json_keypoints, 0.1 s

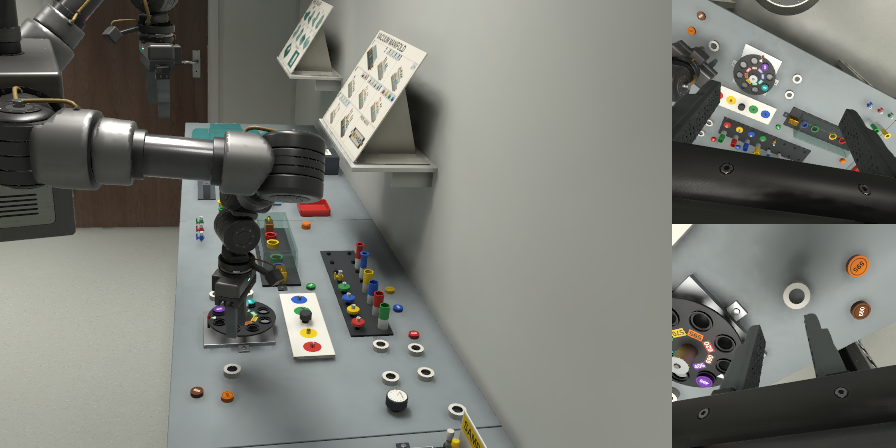R 412 -161 105, 0 1 -100, -58 -81 -1, 38. L 312 53 503, 0 0 -100, 0 100 0, 110. Base. Camera 88 -1243 808, 40 83 -39, 91 -41 7
{"right": {"points": [411.7, -161.8, 225.4, 429.0, -137.2, 105.6, 395.4, -184.1, 105.1]}, "left": {"points": [312.4, 52.9, 622.9, 312.3, 117.7, 502.8, 312.4, -12.3, 503.0]}, "base": [0.0, 0.0, 0.000]}

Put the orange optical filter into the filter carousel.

{"right": {"points": [390.3, -210.3, 219.2, 407.0, -186.1, 99.4, 373.5, -232.9, 99.0]}, "left": {"points": [312.5, 52.3, 623.0, 312.5, 117.3, 502.9, 312.5, -12.7, 503.0]}, "base": [-0.1, 0.0, 0.000]}
